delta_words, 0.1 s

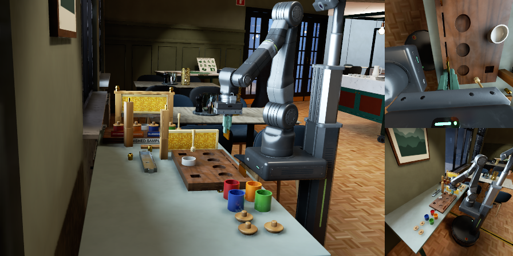R 160 351 1574, 0 100 1, -98 0 -19, 4. Base. Camera 503, 1 22 98, 100 -4 0

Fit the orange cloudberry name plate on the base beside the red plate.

R right 13 down 11 near 58 tipnear 1 close 4 B500500500
